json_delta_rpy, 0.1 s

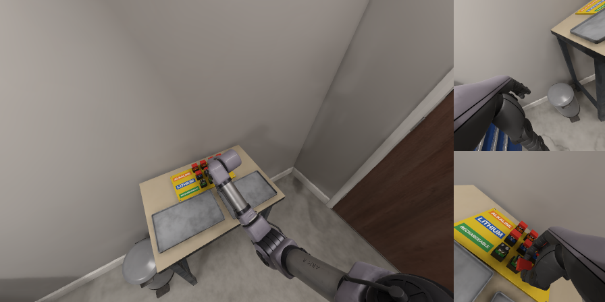R 621 -324 81, 1 1 -100, 99 -15 1, 7, tips 14 30 124, 22 60 126, 5 44 63, -12 42 56, -28 39 51. L 414 302 58, 0 0 -100, -100 0 0, 96, tips 15 12 123, 26 -105 124, 5 -106 125, -16 -106 122, -40 -102 103. Base. Head -41 45. Camera 221 -54 722, 53 -47 -70, -66 -75 0

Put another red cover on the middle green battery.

{"right": {"position": {"x": 5.3, "y": 0.6, "z": 0.2}, "rotation": {"roll": -0.2, "pitch": -0.2, "yaw": -5.1}, "grip": 0.00}}
